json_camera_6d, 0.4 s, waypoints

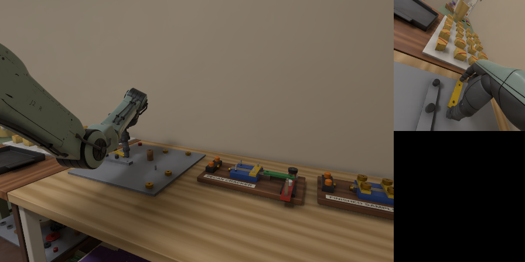R -331 84 1021, 0 97 24, -69 -18 70, 60, tips 19 3 149, 20 111 151, 8 53 80, -13 51 71. Base. Camera 362, 0 -97 -24
{"arm": {"position": [-0.331, 0.084, 1.021], "rotation": [-0.722, 0.164, -0.673, -0.692, -0.177, 0.700], "gripper": 0.060, "thumb": [0.019, 0.003, 0.149], "index": [0.020, 0.111, 0.151], "middle": [0.008, 0.053, 0.080], "ring": [-0.013, 0.051, 0.071]}, "base": [0.000, 0.000, 0.000]}

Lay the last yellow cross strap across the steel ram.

{"arm": {"position": [-0.330, 0.072, 1.019], "rotation": [-0.722, 0.165, -0.672, -0.692, -0.180, 0.699], "gripper": 0.066, "thumb": [0.019, -0.001, 0.149], "index": [0.020, 0.113, 0.150], "middle": [0.008, 0.053, 0.087], "ring": [-0.013, 0.049, 0.077]}, "base": [0.000, 0.000, 0.000]}
